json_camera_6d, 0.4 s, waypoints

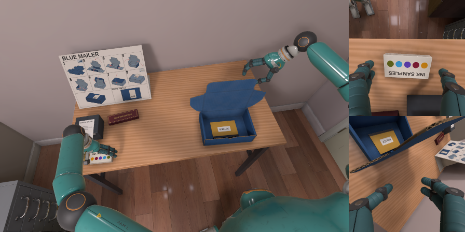R 355 -182 862, -56 41 72, -78 -56 -28, 59, tips 0 -39 145, 12 38 146, -12 37 146. L -360 187 890, 5 51 86, -99 11 -1, 126, tips 0 77 145, 12 -76 146, -12 -76 146. Base. Camera 880, -5 -52 -85
{"right": {"position": [0.355, -0.182, 0.862], "rotation": [-0.290, 0.719, -0.632, -0.776, -0.563, -0.285], "gripper": 0.059, "thumb": [0.000, -0.039, 0.145], "index": [0.012, 0.038, 0.146], "middle": [-0.012, 0.037, 0.146]}, "left": {"position": [-0.360, 0.187, 0.890], "rotation": [0.095, 0.851, -0.516, -0.994, 0.106, -0.009], "gripper": 0.126, "thumb": [0.000, 0.077, 0.145], "index": [0.012, -0.076, 0.146], "middle": [-0.012, -0.076, 0.146]}, "base": [0.000, 0.000, 0.000]}

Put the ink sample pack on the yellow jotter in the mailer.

{"right": {"position": [0.355, -0.182, 0.861], "rotation": [-0.289, 0.719, -0.632, -0.776, -0.563, -0.285], "gripper": 0.059, "thumb": [0.000, -0.039, 0.145], "index": [0.012, 0.037, 0.146], "middle": [-0.012, 0.038, 0.146]}, "left": {"position": [-0.358, 0.202, 0.913], "rotation": [0.095, 0.853, -0.513, -0.994, 0.105, -0.010], "gripper": 0.126, "thumb": [0.000, 0.077, 0.145], "index": [0.012, -0.076, 0.146], "middle": [-0.012, -0.077, 0.145]}, "base": [0.000, 0.000, 0.000]}
